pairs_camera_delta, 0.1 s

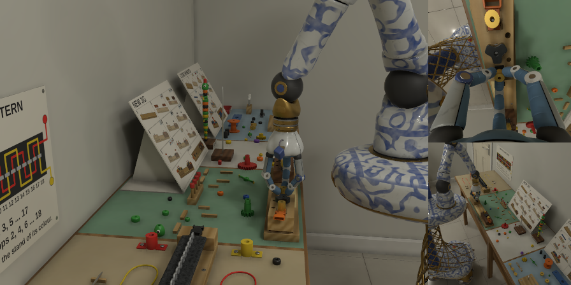R 170 113 1134, 0 97 25, -69 -18 71, 12, tips 0 -15 146, 13 6 145, -12 6 145. Base. Camera 503, -1 -96 -27

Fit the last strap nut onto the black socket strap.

position x=+1 y=+1 z=+1 rotation rx=+0.1 ry=+24.0 rz=+6.8 grip=-12 thumb thumb_x=+0 thumb_y=+11 thumb_z=-5 index index_x=-14 index_y=-8 index_z=-8 middle middle_x=+13 middle_y=-9 middle_z=-8 | base forward=+0 left=+0 turn_left=+0.0
